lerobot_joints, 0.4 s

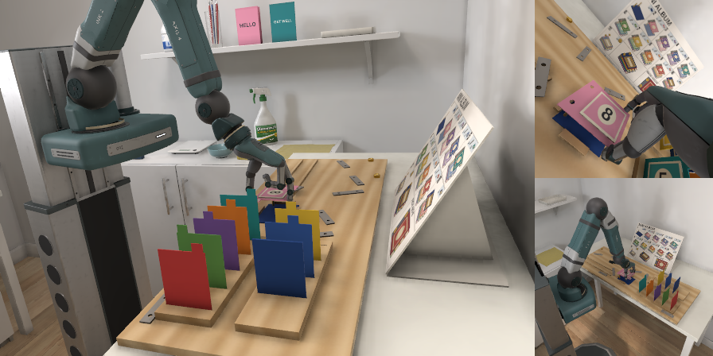R joints -11 31 135 -23 -6, 493 93 77, 2 -6 -100, 96 27 1, 52, tips 15 1 124, 15 91 125, 6 43 71. Torso joints 723. Base. Camera 992 -650 414, -53 79 -31, 84 53 -9
{"j1.pos": -10.6, "j2.pos": 30.6, "j3.pos": 135.1, "j4.pos": -23.2, "j5.pos": -6.0, "grip.pos": 54, "thumb_x.pos": 15.4, "thumb_y.pos": 0.7, "thumb_z.pos": 124.1, "index_x.pos": 15.1, "index_y.pos": 91.3, "index_z.pos": 125.1, "middle_x.pos": 6.0, "middle_y.pos": 43.3, "middle_z.pos": 71.2, "t1.pos": 722.9, "forward.pos": 0.0, "left.pos": 0.0, "turn_left.pos": 0.0}

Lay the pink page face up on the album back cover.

{"j1.pos": -10.0, "j2.pos": 30.8, "j3.pos": 134.7, "j4.pos": -22.9, "j5.pos": -7.0, "grip.pos": 51, "thumb_x.pos": 14.6, "thumb_y.pos": 2.6, "thumb_z.pos": 124.9, "index_x.pos": 15.2, "index_y.pos": 89.4, "index_z.pos": 125.7, "middle_x.pos": 6.0, "middle_y.pos": 43.3, "middle_z.pos": 71.5, "t1.pos": 722.9, "forward.pos": 0.0, "left.pos": 0.0, "turn_left.pos": 0.0}
